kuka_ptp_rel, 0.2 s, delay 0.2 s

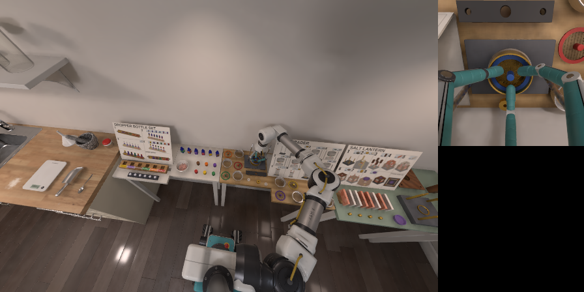R joints 98 34 -107 68 -81 79 150, 649 -178 922, 0 0 -100, 47 88 0, 26, tips 0 -20 199, 16 9 199, -18 10 199. Torso joints 361. Base. Camera 78 4 1875, 56 9 -82, 16 -99 0

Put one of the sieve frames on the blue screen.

PTP_REL {A1 2.20, A2 4.01, A3 0.19, A4 12.09, A5 -3.29, A6 -1.40, A7 5.16}
GRIP(78.5)
SET_thumb({thumb_x 0.0, thumb_y -11.1, thumb_z 0.1})
SET_index({index_x 10.0, index_y 5.8, index_z 0.1})
SET_middle({middle_x -9.3, middle_y 6.3, middle_z 0.1})
